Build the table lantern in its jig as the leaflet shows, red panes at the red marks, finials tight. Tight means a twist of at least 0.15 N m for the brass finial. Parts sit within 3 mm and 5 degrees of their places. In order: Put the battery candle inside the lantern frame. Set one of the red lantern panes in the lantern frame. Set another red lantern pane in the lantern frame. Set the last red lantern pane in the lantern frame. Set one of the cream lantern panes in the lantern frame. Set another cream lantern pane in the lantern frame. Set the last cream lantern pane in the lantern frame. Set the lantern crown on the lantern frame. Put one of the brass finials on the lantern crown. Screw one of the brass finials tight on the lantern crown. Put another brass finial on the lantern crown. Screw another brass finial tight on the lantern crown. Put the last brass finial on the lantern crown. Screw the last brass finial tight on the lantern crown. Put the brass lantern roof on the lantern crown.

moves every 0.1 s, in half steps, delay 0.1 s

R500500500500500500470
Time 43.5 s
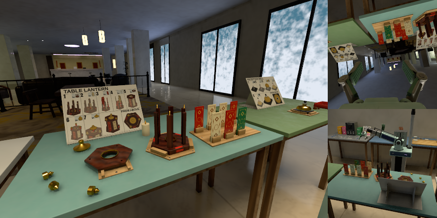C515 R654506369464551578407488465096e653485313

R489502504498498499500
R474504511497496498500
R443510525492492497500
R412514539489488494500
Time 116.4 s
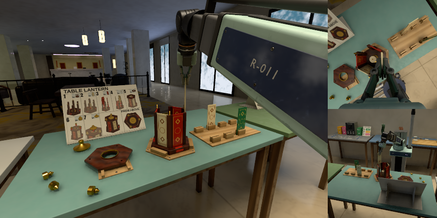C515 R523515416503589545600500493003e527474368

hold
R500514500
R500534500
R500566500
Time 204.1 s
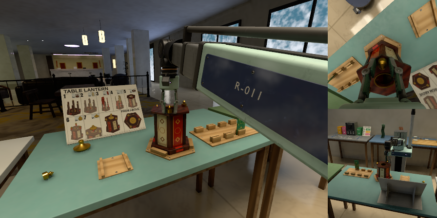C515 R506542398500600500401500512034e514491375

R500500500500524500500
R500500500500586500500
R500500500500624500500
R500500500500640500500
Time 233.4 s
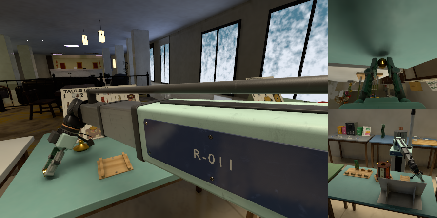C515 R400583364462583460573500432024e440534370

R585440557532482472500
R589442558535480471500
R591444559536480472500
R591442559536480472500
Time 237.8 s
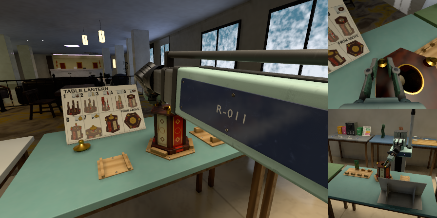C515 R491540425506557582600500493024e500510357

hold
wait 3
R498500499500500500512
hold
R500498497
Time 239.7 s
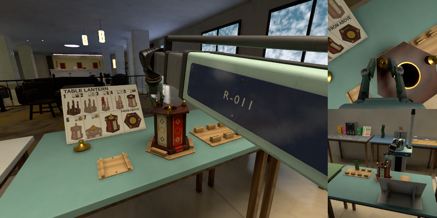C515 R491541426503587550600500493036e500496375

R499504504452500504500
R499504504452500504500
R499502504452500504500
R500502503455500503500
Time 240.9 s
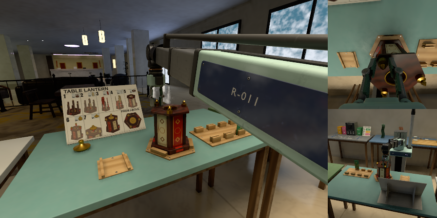C515 R491542427499600500585501553033e500490404

R500500500500356500500
R500500500500356500500
R500500500500356500500
R500500500500354500500
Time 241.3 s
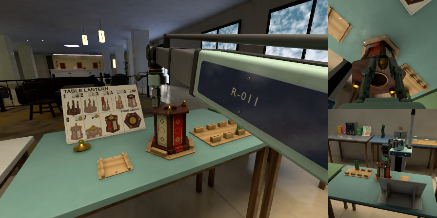C515 R491542427500600499529501596033e500490405

R500500500500354500500
R500500500500356500500
R500500500500356500500
R500500500500370500500
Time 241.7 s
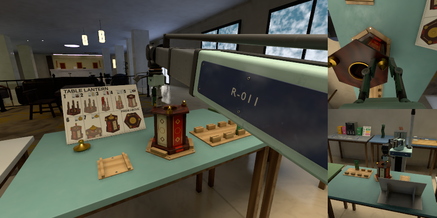C515 R491542427500600499441501581033e500490405

R500500500502410501500
R500500500502466501485
R500500500500538500500
R500500500500592500500
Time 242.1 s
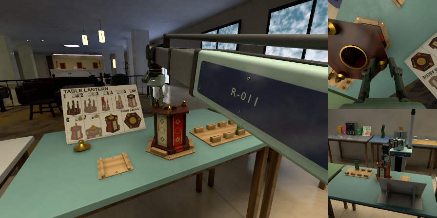C515 R491542427500600500407500537033e500490404

R499500502500626500500
R500500500500640500500
R500500500500644500492
R500500500500646500500
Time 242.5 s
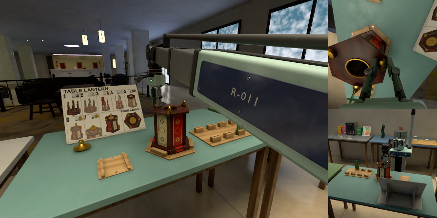C515 R491542427500600500443500582024e500490404

R501500498500646500500
R501500498500646500500
R501500498500646500500
R501500498500646500500
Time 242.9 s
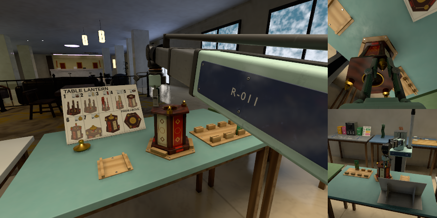C515 R491542427500600500522500597024e500490404

R501500496500646500500
R501500496500646500500
R501500496500644500500
R501500496499644502500
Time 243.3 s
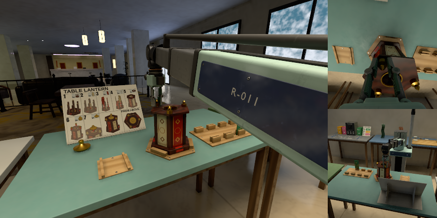C515 R491542428500600500587500549024e500490404

R499500494499646502500
R498500496499646502500
R498500496499646502500
R498500496499644502500
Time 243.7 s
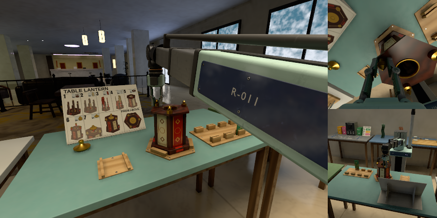C515 R491542428500600501595500470024e500490404

R498500496499646502500
R497500498499646502500
R497500498500646500500
R495500496500644500500
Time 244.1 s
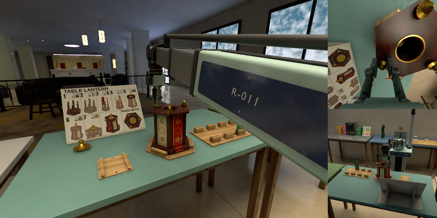C515 R491542428500600500552500414024e500490404

R497500498502644501500
R496500499502644501500
R496500499502646501500
R496500499502632501500
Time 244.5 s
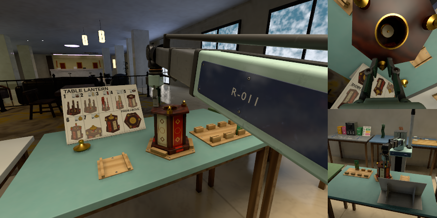C515 R492542427501600500463500407024e500490404

R496500499500592500500
hold
hold
hold
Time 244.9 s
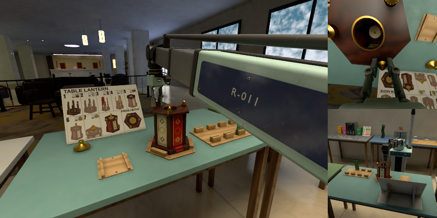C515 R491542427501600500417500444024e500490404

hold
R500500500500500500500
hold
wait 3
R497500500500452500510
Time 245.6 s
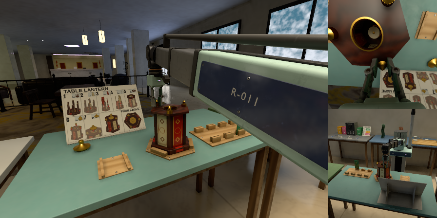C515 R491542427501600500416500446024e500490404

R497500500500406500509
R497498500500370500500
R497498500500358500500
R500498500500354500500
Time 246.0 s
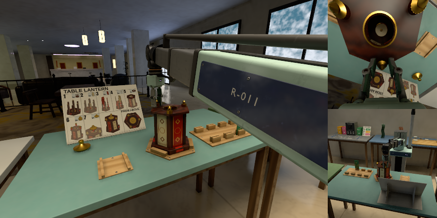C515 R491542427501600500452500412033e500490404

R500500500500352500500
R500500500499352502500
R500500500500352500500
R500500500500354500500
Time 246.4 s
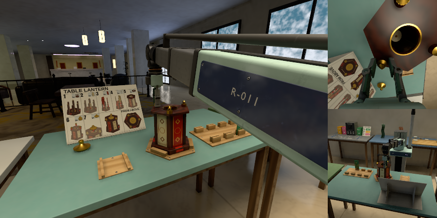C515 R491542427500600500533500406033e500490404

R500500500500352500500
R500500500500352500500
R500500500500352500500
R500500500500354500500
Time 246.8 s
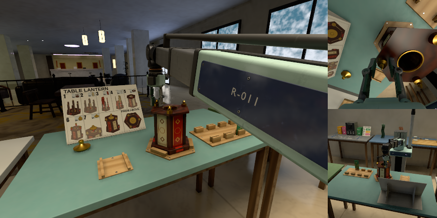C515 R491542427500600500592500462033e500490404

R500500500500354500500
R500500500500352500500
R500500500500352500500
R500500500500352500500
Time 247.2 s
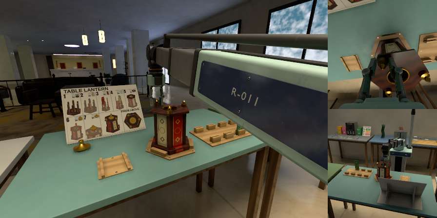C515 R491542427499600500590501543033e500490404

R500500500500352500500
R500500500501352498500
R500500500501352498500
R500500500500354500500
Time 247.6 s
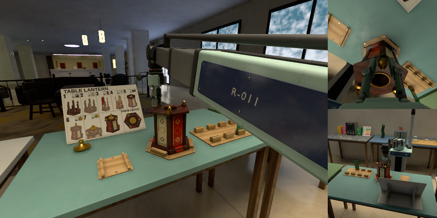C515 R491542427500600500529500596033e500490404

R500500500500354500500
R500500500500354500500
R500500500500352500500
R500500500500352500500
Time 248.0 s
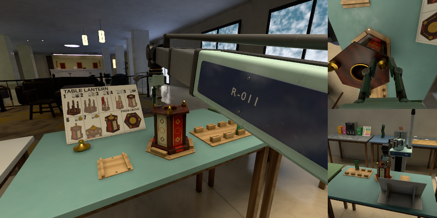C515 R491542427500600500449500586033e500490404

R500500500500352500500
R500500500500352500500
R500500500500360500500
R500500500500400500500
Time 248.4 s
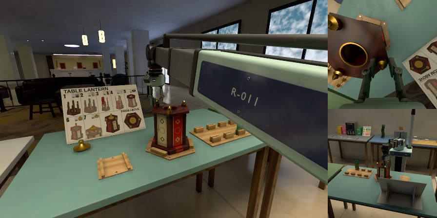C515 R491542427500600500404500529033e500490404

R500500500500452500485
R500500500500524500500
R500500500500584500500
R500500500500624500500
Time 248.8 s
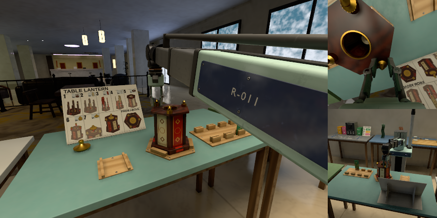C515 R491542427500600500400500498025e500490404

R500500500500640500500
R500500500500646500500
R500500500500648500492
R500500500500648500500
